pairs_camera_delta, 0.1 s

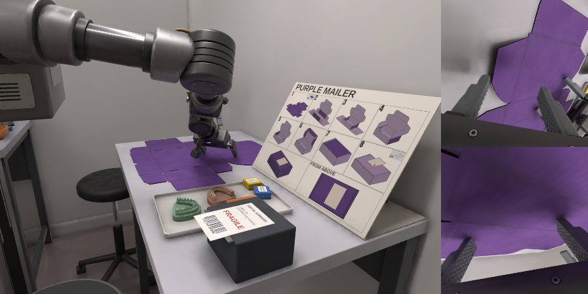R -4 16 1009, 26 48 84, -93 -11 35, 110. L -15 -86 1196, 24 93 -29, 33 -36 -87, 66. Base. Camera 330, 0 -96 -29

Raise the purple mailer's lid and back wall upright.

R: position x=-1 y=+12 z=+4 rotation rx=-1.1 ry=-0.7 rz=+0.5 grip=+1 | L: position x=+5 y=+12 z=-1 rotation rx=+9.0 ry=-1.3 rz=+4.3 grip=+1 | base forward=+0 left=+0 turn_left=+0.0
